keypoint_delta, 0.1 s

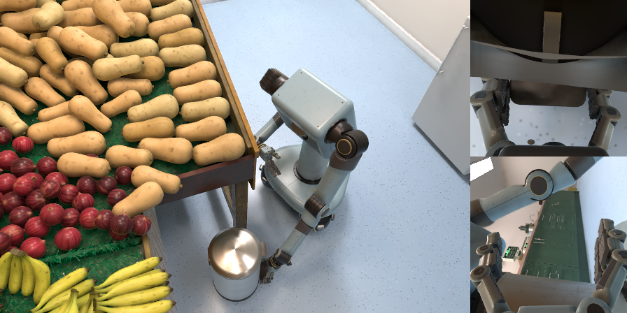R 207 1432 1056, 48 -13 -87, 2 99 -14, 104. L 122 1826 645, -41 91 -5, -13 -1 99, 89. Camera 1864, -1 79 62, 100 1 0

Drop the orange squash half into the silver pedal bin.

R500500500500504500500495501 L500501502497500510503498482
